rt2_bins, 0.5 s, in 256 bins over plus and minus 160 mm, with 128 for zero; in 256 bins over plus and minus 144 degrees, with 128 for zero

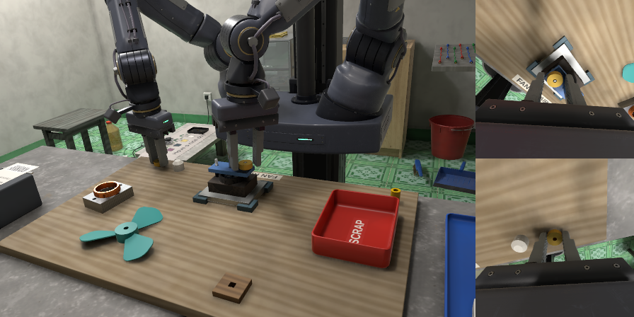R 386 -241 35, -7 0 -100, -18 -98 2, 24. L 458 32 95, 0 -8 -100, 72 -69 5, 35. Base. Camera 1042 336 386, -80 -44 -40, -44 89 -9

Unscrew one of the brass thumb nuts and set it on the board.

0 127 128 128 128 128 128 173 128 128 128 128 128 128 226 128 128 128
